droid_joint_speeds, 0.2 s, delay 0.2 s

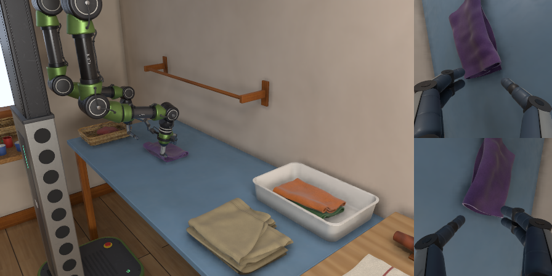R joints 2 -7 87 8 -90 -36, 437 -152 83, 39 47 -79, 75 34 57, 63, tips 0 -41 146, 12 39 147, -12 40 147. L joints -2 -7 87 9 -90 -33, 435 130 82, 39 -47 -79, -75 34 -57, 64, tips 0 41 146, 12 -40 146, -12 -40 147. Torso joints 834. Base. Camera -388 -1608 811, 54 75 -38, 80 -60 -3

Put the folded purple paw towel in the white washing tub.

[-0.38, 0.08, -0.06, 0.07, -0.17, 1.07, 0.49, 0.000, 0.000, 0.000, 0.000, 0.000, 0.000, 0.000, 0.000, 0.000, -0.40, 0.11, -0.07, 0.07, -0.16, 1.10, 0.49, 0.000, 0.000, 0.000, 0.000, 0.000, 0.000, 0.000, 0.000, 0.000, 0.000, 0.000, 0.000, 0.00]
